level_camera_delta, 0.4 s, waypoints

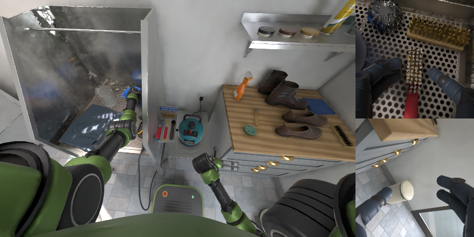R 304 701 172, 94 33 0, 30 -86 -40, 66, tips 0 -42 145, 12 41 146, -12 40 146. L -242 762 739, -2 82 57, 100 0 3, 39, tips 0 29 146, 12 -27 147, -12 -27 147. Base. Head 5 55. Camera 1607, 0 82 57, 100 0 0

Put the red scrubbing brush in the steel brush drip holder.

R500500500500500500501t500501500i500500500m500501500 L500502502500500500501t500500500i500500500m500500500 B500500500 E500500
